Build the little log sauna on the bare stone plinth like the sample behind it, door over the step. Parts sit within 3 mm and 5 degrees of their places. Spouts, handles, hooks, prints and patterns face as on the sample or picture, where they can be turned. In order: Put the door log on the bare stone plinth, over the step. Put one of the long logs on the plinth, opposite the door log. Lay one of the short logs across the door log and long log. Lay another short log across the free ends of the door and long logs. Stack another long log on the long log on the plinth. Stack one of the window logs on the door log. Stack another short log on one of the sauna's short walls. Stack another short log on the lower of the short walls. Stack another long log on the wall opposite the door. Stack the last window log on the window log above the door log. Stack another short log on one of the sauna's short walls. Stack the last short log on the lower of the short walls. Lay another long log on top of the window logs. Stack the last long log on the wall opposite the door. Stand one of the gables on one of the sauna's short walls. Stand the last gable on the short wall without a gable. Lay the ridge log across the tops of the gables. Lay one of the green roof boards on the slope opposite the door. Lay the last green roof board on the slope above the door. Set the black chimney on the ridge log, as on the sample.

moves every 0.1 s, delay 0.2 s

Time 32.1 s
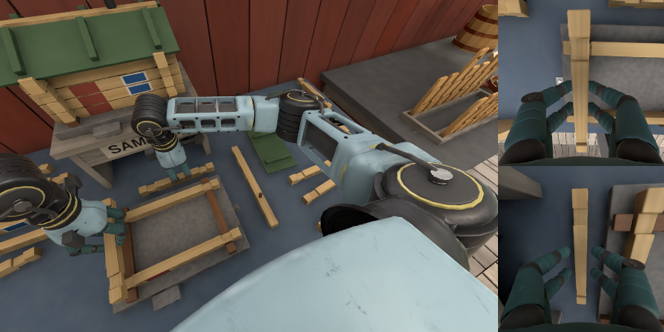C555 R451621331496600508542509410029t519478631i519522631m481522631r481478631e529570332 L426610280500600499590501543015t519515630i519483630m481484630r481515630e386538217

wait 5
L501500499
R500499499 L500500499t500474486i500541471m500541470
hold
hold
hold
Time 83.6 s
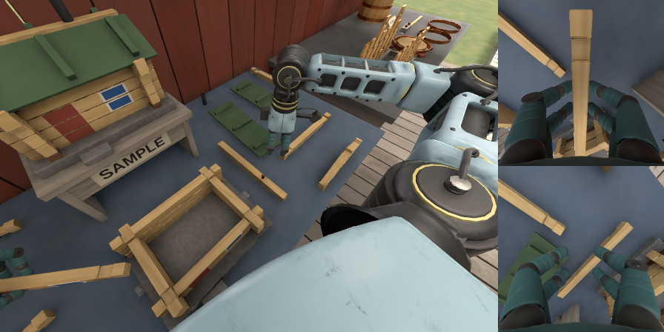C555 R525606345499600499483499401035t519474631i519526631m481525631r481475631e595551320 L397602258500600500488500599015t519515629i519484630m481484630r481515630e386545180

R578509542501535499500 L573484524499501499500
R578509542501535499500e516499478 L564487522
R578509541501534499500e510500485 L549495517
R578508541501534499500e506501491 L534503512
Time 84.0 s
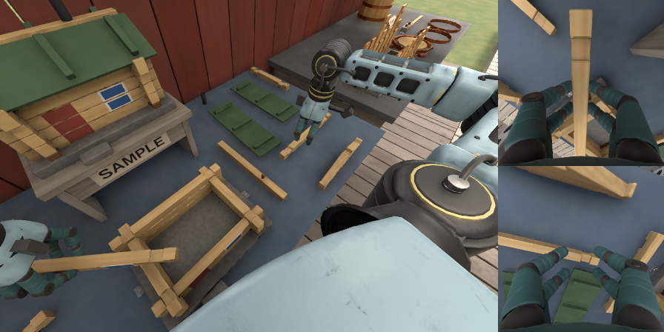C555 R549609359499600499448498415035t519474631i519526631m481525631r481475631e604550308 L421597265499600500491500600015t519515629i519484630m481484630r481515630e384537196

R578508541501535498500e501501499 L519509506
R577508541501535498500e497502506 L509511502
R577508541501535499500 L503509500
R576508540501534499500
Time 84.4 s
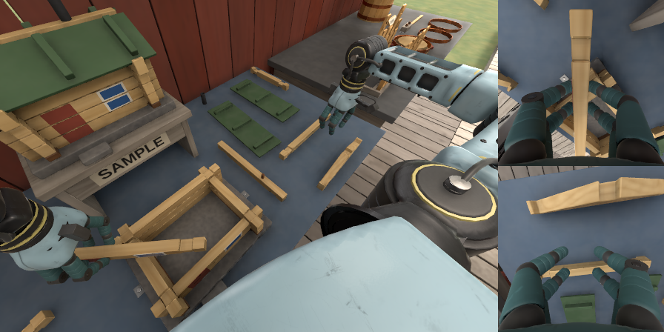C555 R573611373499600499420498440035t519474631i519526631m481525631r481474631e607550304 L431597269500600500491500600015t519515629i519484630m481484630r481515630e385533208

R572508538501532499500
R564508533501528498500
R548510525501522498500
R533513517501515498500
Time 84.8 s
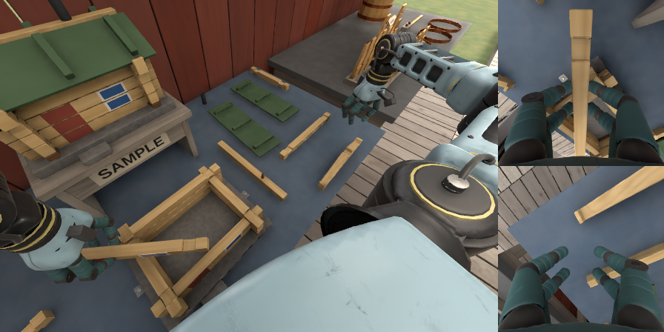C555 R596614386498600499404498473035t519474631i519526631m481525631r481475631e603551309 L432599269500600500491500600015t519515629i519484630m481484630r481515630e385533209

R519515509501509498500
R509514504
R504510501
Lt500475487i500540471m500540471
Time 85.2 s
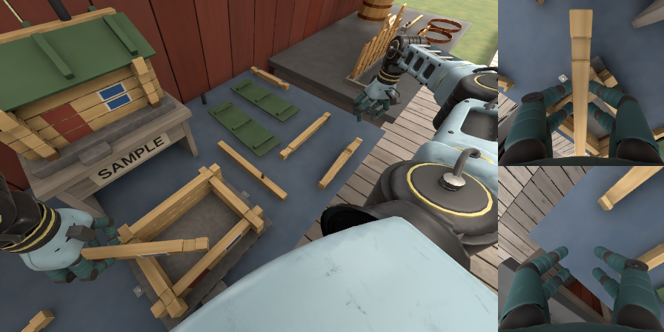C555 R607618391499600499401499490035t519474631i519526631m481525631r481475631e598552316 L432599269500600500491500600015t519515629i519484630m481484630r481515630e385533209

hold
hold
hold
hold
R499499498
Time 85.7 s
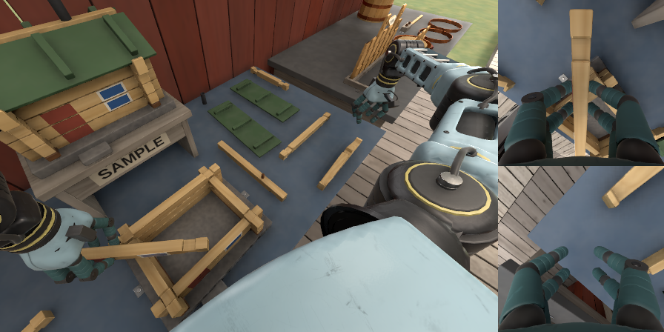C555 R608620392500600500400500490035t519474631i519526631m481525631r481475631e597553317 L432599269500600500491500600015t519515630i519484630m481484630r481515630e385533209

R498498498 L498500498
R498498497 L498501498
hold
R499499498
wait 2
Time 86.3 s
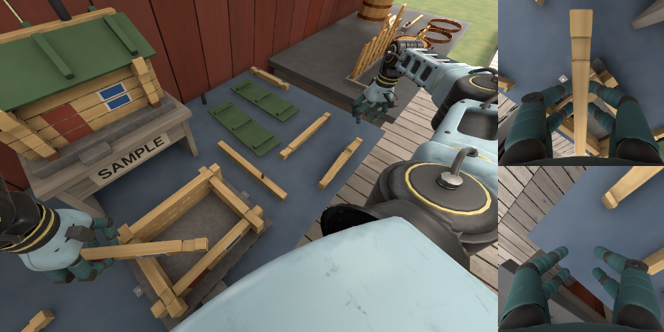C555 R607620391500600500400500490035t519474631i519526631m481525631r481475631e597553316 L431599269500600500491500600015t519515630i519484630m481484630r481515630e385534209

B500499502
B499493509
B497484521
B496474534
B495465546
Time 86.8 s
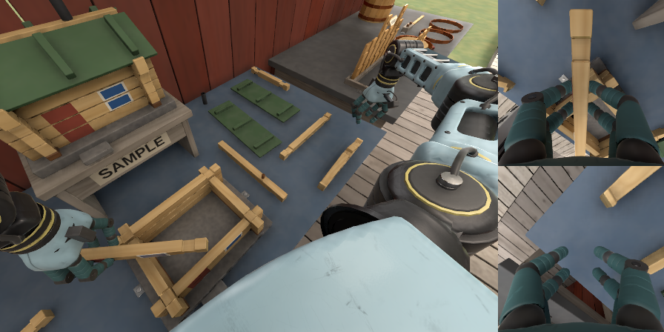C555 R607620392500600500400500490035t519474631i519526631m481525631r481475631e598553317 L431599269501600500491500600015t519515630i519484630m481484630r481515630e385534209

B495457556
L501499500 B494451565
B494446571
B494442577
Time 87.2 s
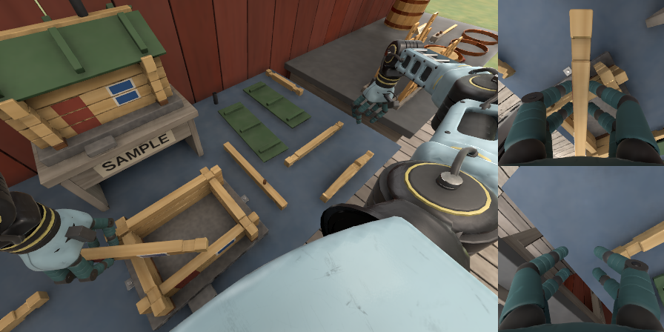C555 R607620392500600500400500490035t519474631i519526631m481525631r481475631e598553317 L431599269501600500491500600015t519515630i519484630m481484630r481515630e385534209

B494440580
B494439581
B494441579
B494443575
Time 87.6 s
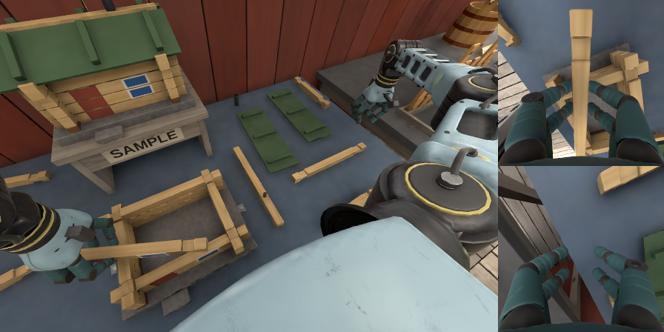C555 R607620392500600500400500490035t519474631i519526631m481525631r481475631e597553317 L431599269500600500491500600015t519515630i519484630m481484630r481515630e385534209

B494447570
B494453562
B495460553
B496468542
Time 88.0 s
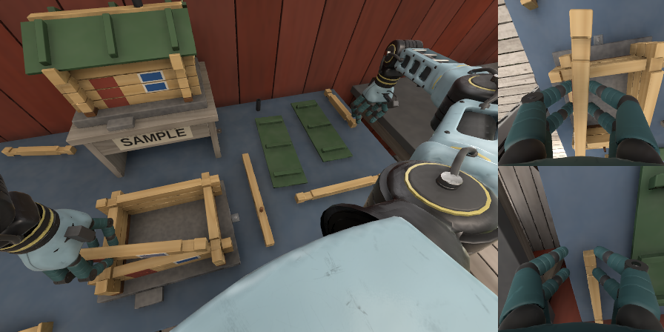C555 R607621392500600500400500490035t519474631i519526631m481525631r481475631e597553316 L431599269500600500491500600015t519515630i519484630m481484630r481515630e384534209

B497477531
B498487518
hold
Lt499476487
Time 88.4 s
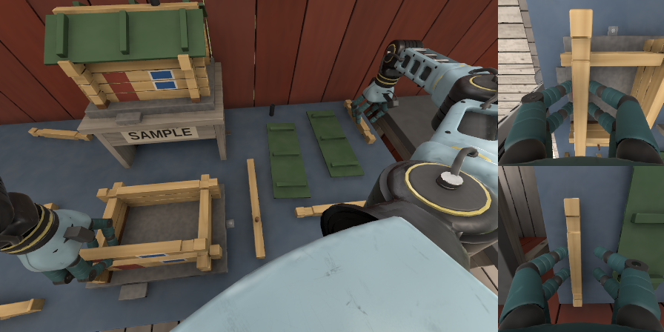C555 R607621391500600500400500490035t519474631i519526631m481525631r481475631e596553316 L431599269500600500491500600015t519515630i519484630m481484630r481515630e384534208

hold
hold
hold
hold
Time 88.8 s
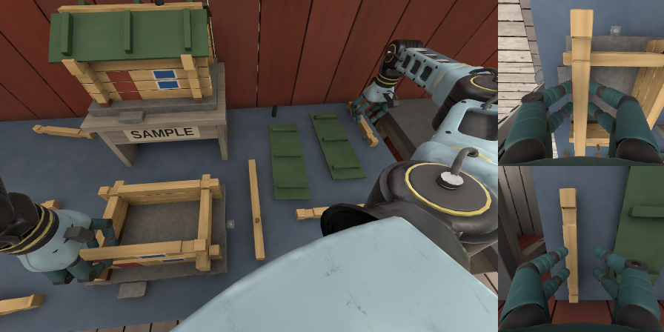C555 R607620392500600500400500490035t519474631i519526631m481525631r481475631e598553316 L431599269501600500491500600015t518515630i519484630m481484630r481515630e385534209

hold
hold
hold
hold
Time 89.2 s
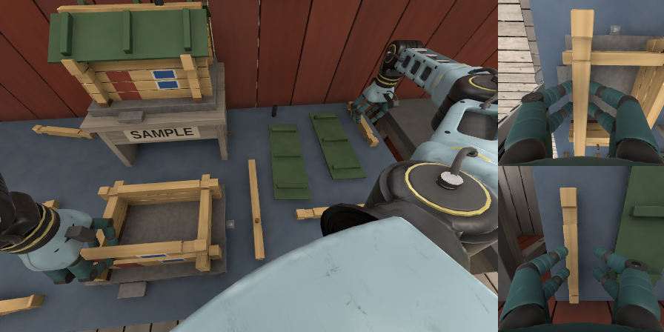C555 R607621391500600500400500490035t519474631i519526631m481525631r481475631e597553316 L431599269500600500491500600015t518515630i519484630m481484630r481515630e385534209

hold
R503501499 L502503499
R506503499 L505508500
R510505499500501500500 L509516500500500499500
R513507500 L512521501
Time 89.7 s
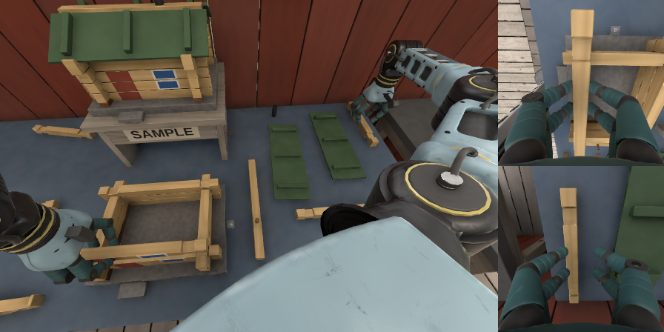C555 R607620392500600500400500490035t519474631i519526631m481525631r481475631e597553316 L431599269500600500491500600015t518515630i519484630m481484630r481515630e385534209

R510508500 L510519501
R506509499 L507514500
R502511498 L503509499
R500513498 L501508498
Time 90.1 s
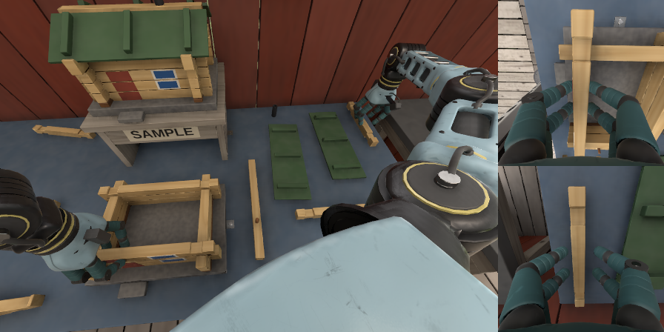C555 R611623392500600500400500491035t519474631i519526631m481525631r481475631e595554318 L434605270501600499491501600015t518515630i519484630m481484630r481515630e385535213

R499511499 L500507498
R500508499 L500507499
R500504499 L500506499
L500504499
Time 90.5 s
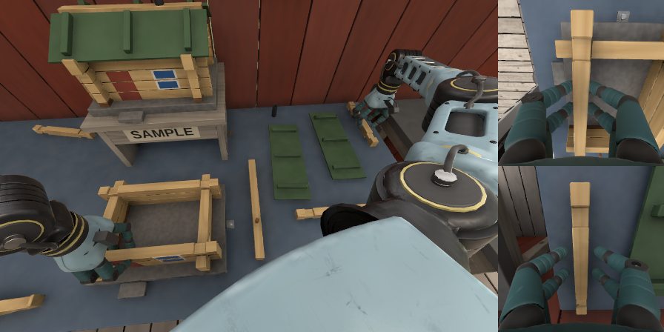C555 R611627392500600500400500491035t519474631i519526631m481525631r481475631e594555319 L435608270501600500491501600015t518515630i519484630m481484630r481515630e385537214

hold
hold
hold
Rt500506500i500495500m500494500r500505500 Lt501481492i500532481m500533480r500470483
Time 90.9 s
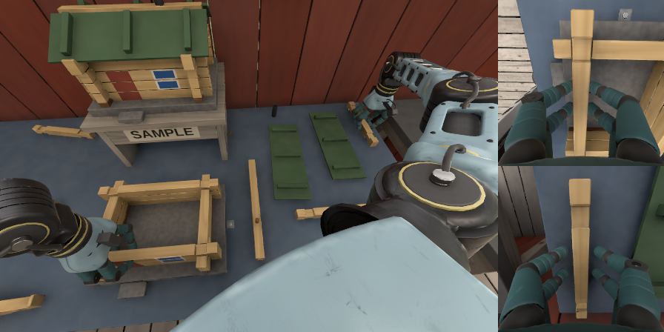C555 R611628392500600500400500491035t519474631i519526631m481525631r481475631e594555319 L435610270501600500491501600015t518515630i519484630m481484630r481515630e385537214

R500500498t500505500i500496500m500496500r500504500 Lt500493498i500512495m500512495r500489496
Rt500509498i500487497m500487497r500513497 Lt500501500i500499500m500499500r500501500
Rt500504500i500496500m500496500r500504500 Lt499503500i500497500m500497500r500503500
R499499499t500504500i500496500m500496500r500504500 Lt500505500i500495500m500495500r500505500
Rt500503499i500496499m500495498r500505499 Lt500507500i500493500m500493500r500507500
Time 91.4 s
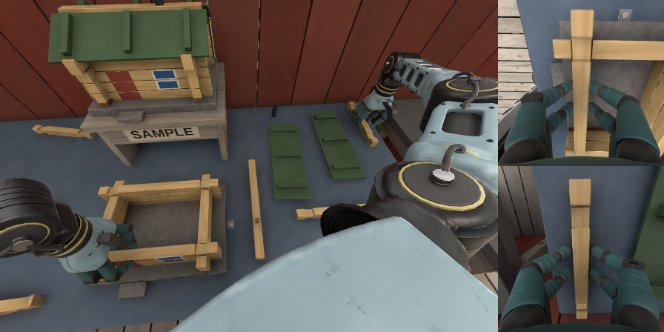C555 R611628392500600500400500491025t519480631i519521631m481520631r481479630e594555319 L435610270501600500491501600018t518517630i519483630m481483630r481517630e385537214

Rt500514494i500477490m500476489r500523490 Lt500506501i500493501r500507501
R500498499t500524487i500463478m500463477r500536478 L500499499t500504501m500496501
R500493498t500527485i500460473m500460473r500540473 L500495498i500498501
R499486498t500526486 L499490498r500501500
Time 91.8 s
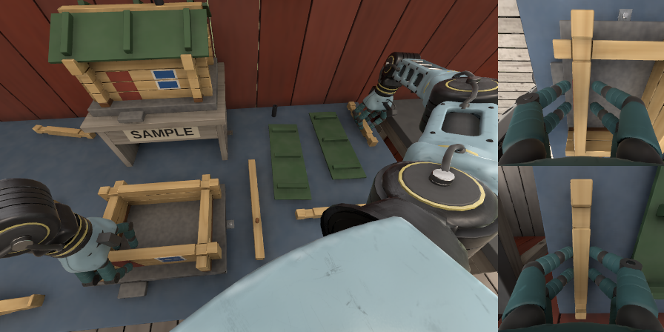C555 R611628392500600500400500491018t519484630i519517630m481517630r481483630e594556319 L435610270501600500491501600031t518524630i519477630m481477630r481523630e385537214

R495474495501499500500t500525486 L495479497500499500500
R489464491501498500500 L488471496500498500500
R477464482500495500500 L475473494500496500500
R464470472500493500500 L461482491500493500500
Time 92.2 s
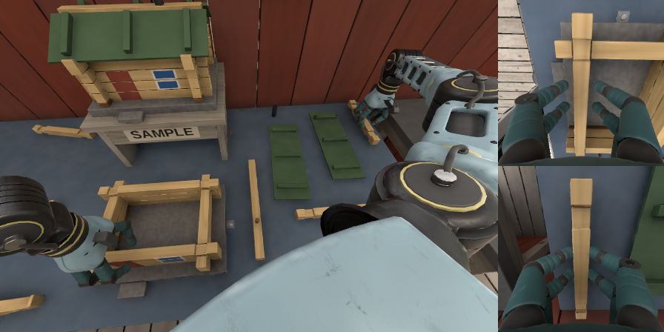C555 R611625392500600500400500491015t519485629i519516630m481516630r481484630e595554318 L435607270501600500491500600035t518525631i519475631m481475631r481525631e385537213

R450478462500490500500 L445494488500490500500e496508457
R440483455500487501500 L433502485500488500500e498512453
R434485451500486501500 L425507483500487501500
R432486449499485501500e515496473 L422509482500487501500
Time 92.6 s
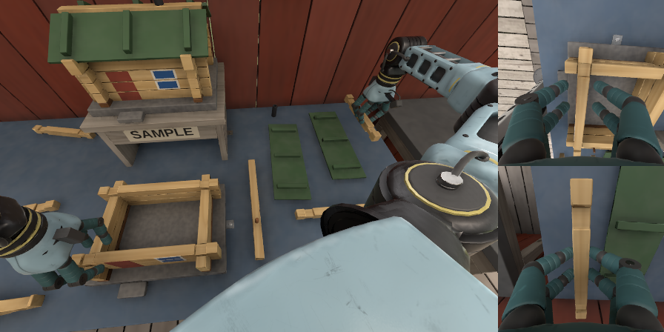C555 R602615385500600500401500484015t519485629i519516630m481516630r481484630e603550308 L424600268502600500484500599035t518525631i519475631m481475631r481525631e384537203

R431487448499485501500 L420509482500487501500
R430487448499485501500 L420510482499487501500
R430487448499485501500 L419510482499486502500
R431487447499486501500 L419510482499486502500
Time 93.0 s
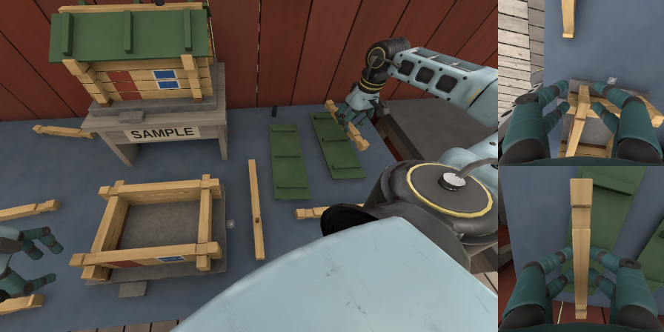C555 R581611370501600501405501469015t519485629i519516630m481516630r481484630e610548299 L401603263502600500470500596035t518525631i519475631m481475631r481525631e384542188

R431487447498485501500e498503506 L419510482500486502500
R431487448498485501500 L419509482500486502500
R431487448498485501500 L419509482500486502500
R431488448499485501500 L419509482500486502500
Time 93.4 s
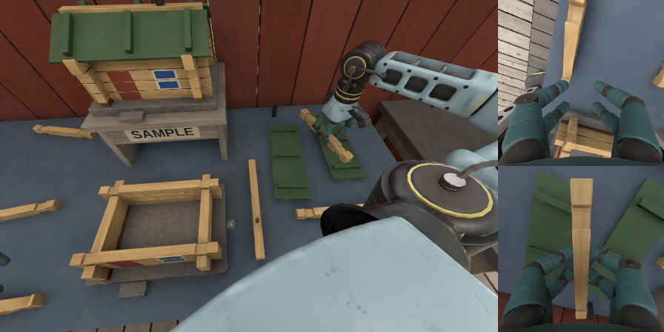C555 R559607354501600501411501455015t519485629i519516630m481516630r481484630e611547297 L375606258502600500456501590035t518525631i519475631m481475631r481525631e385545183

R431488448499485501500 L420509483500486502500e496496520
R431488448499485501500 L422509483500487502500e495496527
R431487448499485501500 L429508485500488503500e494498532
R431487448499485501500 L438507486499490503500
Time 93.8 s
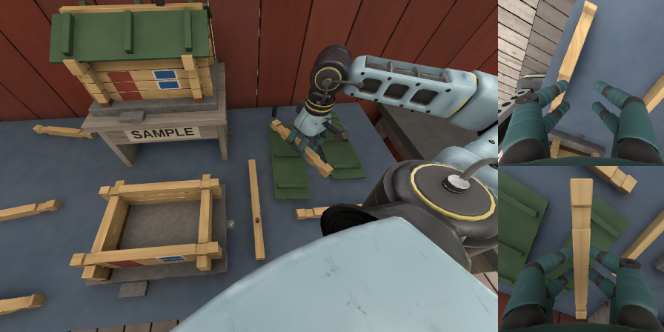C555 R537603338501600501420501441015t519485629i519516630m481516630r481484630e607549305 L350609253502600500443502582035t518525631i519475631m481475631r481525631e385546185

R432487448499485501500 L454511490499492503500
R433487449498486501500t500524487m500461473 L469514493
R438488452498487501500e421500546 L483515497500497502500
R444491457499488501500 L492513498
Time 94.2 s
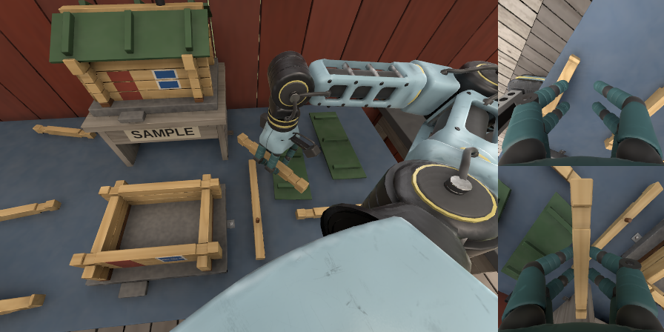C555 R516599322500600501430501428015t519485629i519516630m481516630r481485630e592551322 L330612248502600500434501575035t518525631i519475631m481475631r481525631e383546195

R458498466499491501500 L498509499
R471506476499493501500
R484510486
R493512493
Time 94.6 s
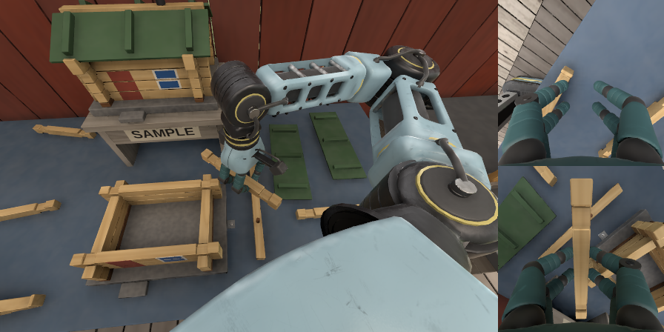C555 R498596308500600501440501420015t519485629i519516630m481516630r481485630e568551335 L325616247500600500432501573035t518525631i519475631m481475631r481525631e383547199

R499509497
hold
hold
hold
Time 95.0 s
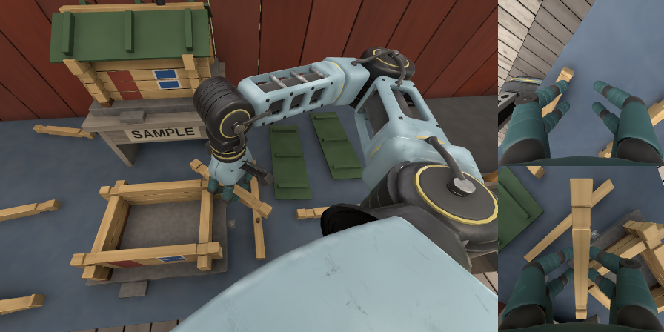C555 R493599305500600500443500418015t519485629i519516630m481516630r481484630e562553337 L325617247500600500432500573035t518525631i519475631m481475631r481525631e383548199

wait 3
R502500501 L503498501
hold
hold
R502500500
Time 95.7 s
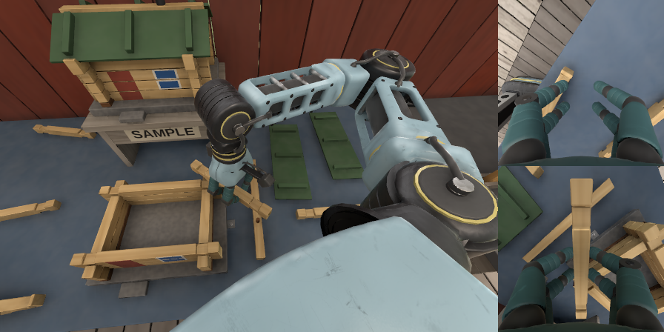C555 R493600305500600500443500418015t519485629i519516630m481516630r481485630e562553336 L325617247500600500432500573035t518525631i519475631m481475631r481525631e383548199

hold
hold
B500502498
B502507490
B503515479
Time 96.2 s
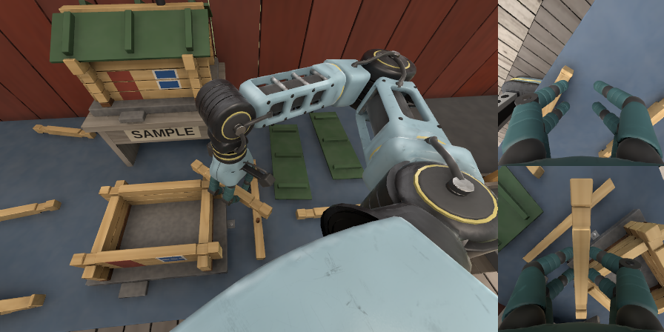C555 R493600305500600500443500418015t519485629i519516630m481516630r481484630e563553336 L325617247500600500432500573035t518525631i519475631m481475631r481525631e383548199

B505523468
B507530458
Rt500523488i500461472 B510536448
B512542439
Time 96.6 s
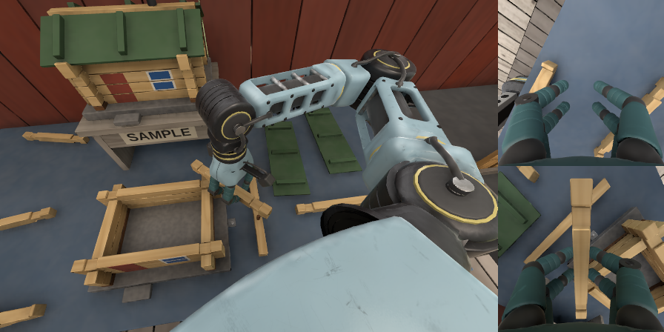C555 R493600305499600500443499418015t519485629i519516630m481516630r481485630e562553338 L325616247500600499432500573035t518525631i519475631m481475631r481525631e384548197

B513547432
B514552426
B515555422
B516557419
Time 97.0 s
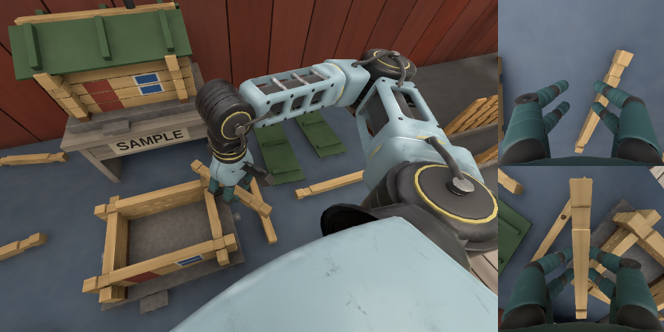C555 R493600305500600500443500418015t519485629i519516630m481516630r481484630e562553339 L325617248500600499432500573035t518525631i519475631m481475631r481525631e386548196

B517557417
B517557417
B517556419
B515554423
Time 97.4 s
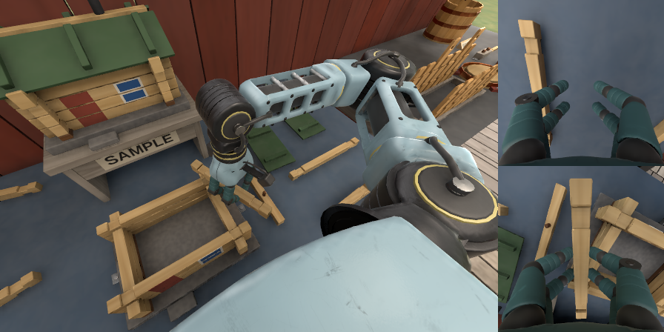C555 R493600305500600500443500418015t519485629i519516630m481516630r481484630e562553340 L325617248500600500432500573035t518525631i519475631m481475631r481525631e387548197

B514551427
B513546433
B511541441
B509535450
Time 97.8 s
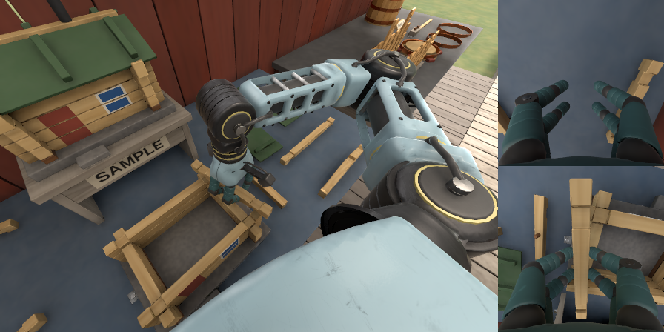C555 R494600305500600500443500418015t519485629i519516630m481516630r481484630e563553339 L326617248500600500432500573035t518525631i519475631m481475631r481525631e386548197

B507528460
B505521470
B503513481
hold
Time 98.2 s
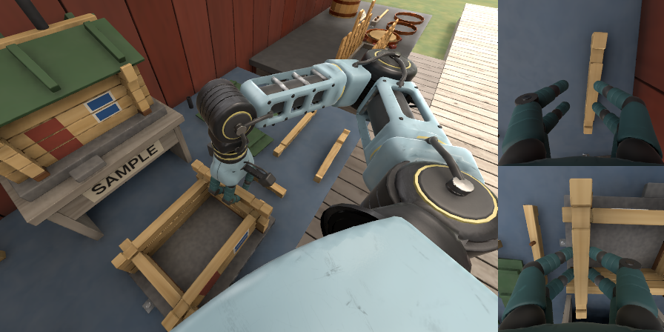C555 R494600305500600500443500418015t519485629i519516630m481516630r481484630e564553338 L326617248500600499432501573035t518525631i519475631m481475631r481525631e385547198

hold
hold
Rr500539472 B500500499
hold
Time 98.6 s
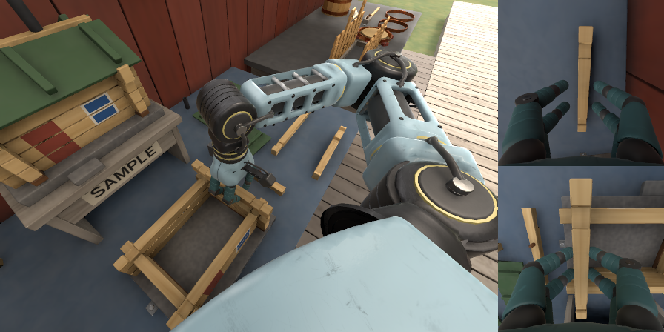C555 R494600305500600500443500418015t519485629i519516630m481516630r481484630e563553336 L326616248500600499432500573035t518525631i519475631m481475631r481525631e383547198

hold
hold
hold
hold
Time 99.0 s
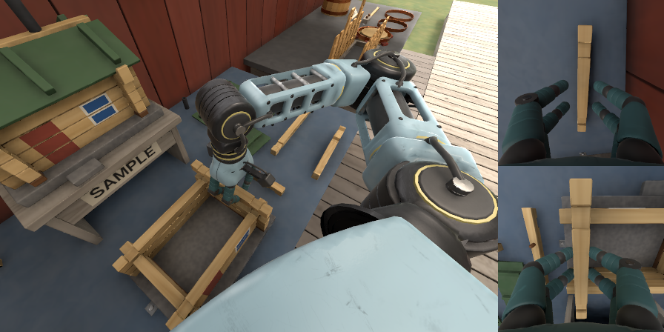C555 R493600305500600500443500418015t519485629i519516630m481516630r481485630e563553336 L325617247500600500432500573035t518525631i519475631m481475631r481525631e383548199

hold
L501499499
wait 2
R501502499 L501503500
R501505499 L500508500
R500509499 L500515501500501500500
R500512499500500501500 L499519502
R501512499 L500518502
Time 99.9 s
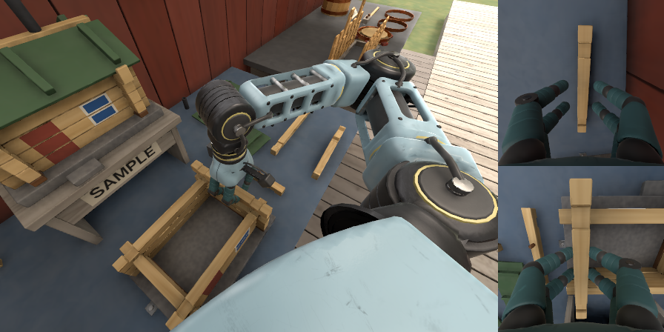C555 R493601305500600500443500418015t519485629i519516630m481516630r481485630e563553336 L325618247500600500432500573035t518525631i519475631m481475631r481525631e383548199

R501510499 L500514502
R501508499 L501513500
R501507499t500523489m500461472 L501513500
R501506499 L502513500
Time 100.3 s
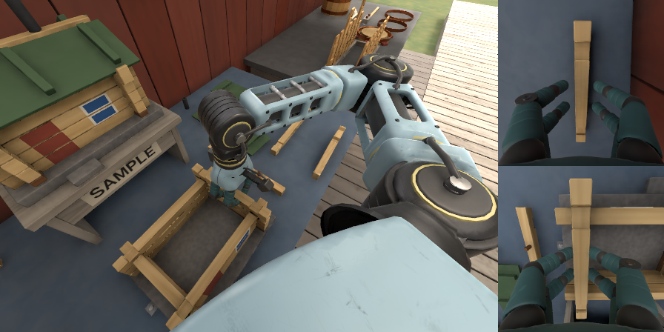C555 R493604304499600500443499418015t519485629i519516630m481516630r481485630e563555336 L325624248500600499432501574035t518525631i519475631m481475631r481525631e383550201

R502504500 L502509500
R502502500
L501501499
hold
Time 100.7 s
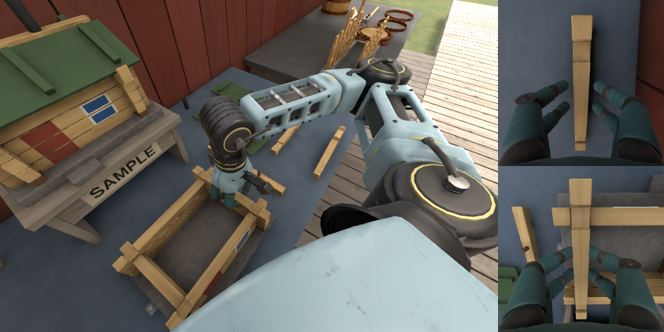C555 R493606304499600500443499418015t519485629i519516629m481516630r481484630e563556336 L325628248500600499432501574035t518525631i519475631m481475631r481525631e383552203

hold
hold
Rt500512495i500478489m500478489r500522489 Lt500489500i500511500m500511500r500489500
R501499500t499500500i500500501m500500499r500501500 L502500500t500493498i500512497m500512497r500489497
Rt500498500i500502500m500502500r500498500 Lt500496500i500504500m500504500r500496500
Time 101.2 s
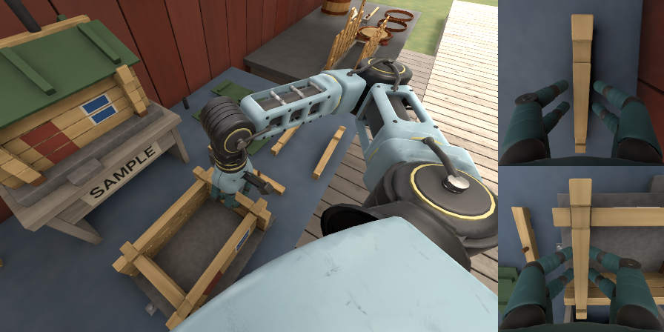C555 R493607304499600500443499418015t519484629i519516629m481516630r481484630e563556336 L325628248500600500432500574034t518525631i519475631m481475631r481525631e383552203

Rt500496500i500504500m500504500r500496500 Lt500498500i500504500m500504500r500496500
Rt500494500i500506500m500506500r500494500 Lt500489497i500515495m500515495r500485495
Rt500493501i500507501m500507501r500493501 Lt500478490i500532483m500532483r500469484
Ri500505501 Lt500471483i500542470m500541470r500459471
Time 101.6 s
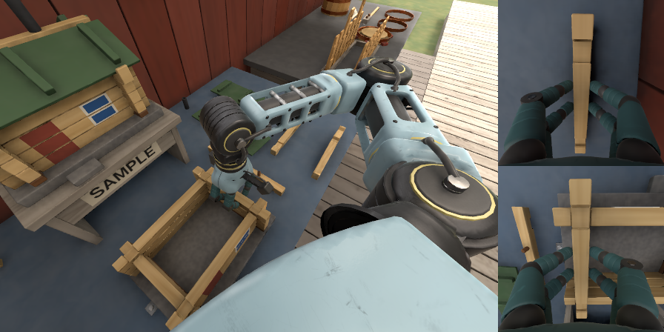C555 R493606304499600500443499418022t518481630i519519630m481519630r481481630e563556336 L325629248500600500432500574020t518518631i519482631m481482631r481518631e383553203

R501499499m500503501 L501498499t500472484i500540471m500540471r500460472
R501495499 L501493499i500540471r500461473
R502490500i500501500 L502486499501501500500t501474486
R504480503500499500500 L504474501501504500500
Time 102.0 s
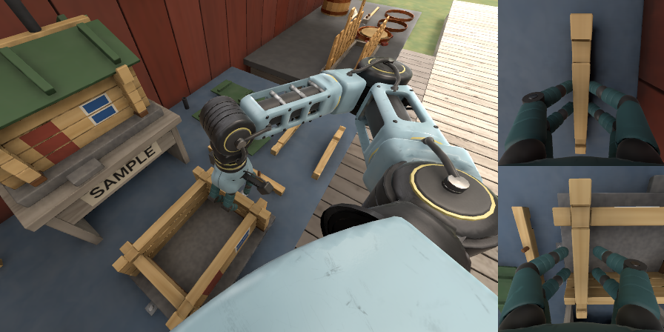C555 R493606304499600500443499418034t518475631i519524631m481525631r481475631e563556336 L325629248500600500432501574015t518515630i519484630m481484630r481516630e383553203

R508472509500497500500 L509465503500509500500
R515475520500492500500 L518464507500518500500
R524484532500488500500 L527470511500528500500
R533497545500483500500 L536478515500540500500
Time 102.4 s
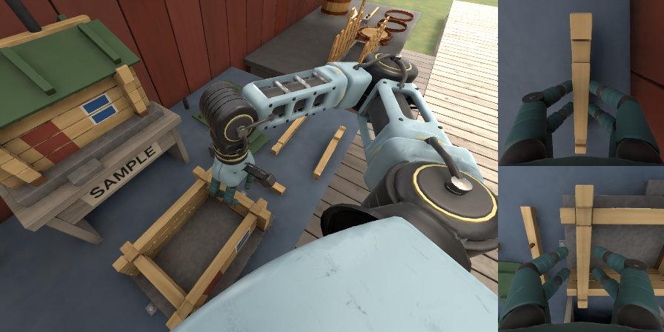C555 R494600306499600500444499417034t518475631i519525631m481525631r481475631e564554336 L326621249500600500436500577015t519515630i519484630m481485630r481516630e383550200

R539506555500479500500 L543484519500548501500
R544512562501477500500 L547486520500553500500
R546514565501475499500 L549487521500554500500e502493490
R548514567501475499500 L549487521500555500500e501493495
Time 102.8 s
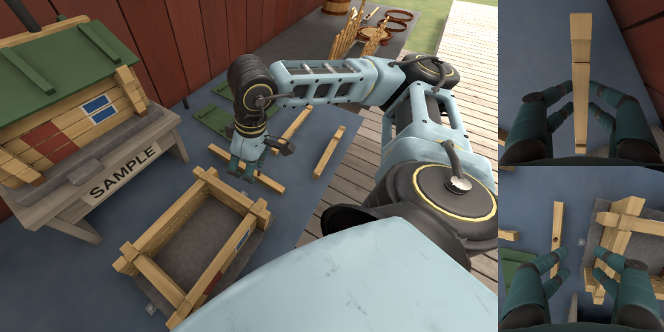C555 R504599320499600499461498408035t518475631i519525631m481525631r481475631e578552331 L337614254499600500475500597015t519515630i519484630m481485630r481516630e383547194

R548514567501474499500 L549488521500555500500e501492498
R548515567501474499500 L548489520500555499500e500495502
R548515567502474500500 L546488520500553499500
R548515567502475500500 L541490517500547499500
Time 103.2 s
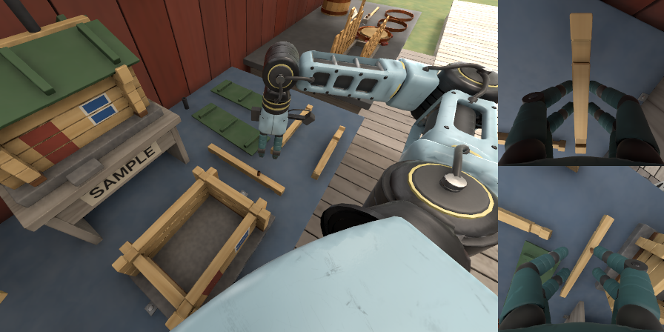C555 R518603341499600498488498401035t518475631i519525631m481525631r481475631e591552323 L352610261499600500534500594015t519515630i519484630m481485630r481516630e384545191

R548514567502475500500 L534491514500539500500
R547514566502475499500 L524494509500527499500
R547514566502475499500 L515496505500516499500
R546515566501475499500
